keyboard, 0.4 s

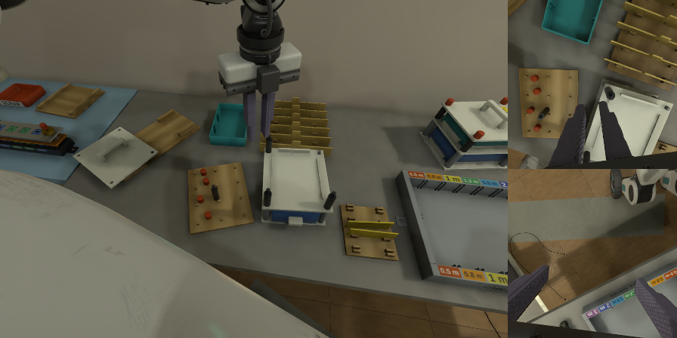R 497 277 -51, 0 100 0, -69 0 72, 128. L 9 343 372, 0 100 0, 93 0 37, 21. Base. Head 29 52. Camera 495, 0 78 62, 100 0 0

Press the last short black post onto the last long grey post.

L> a80 f15 s60
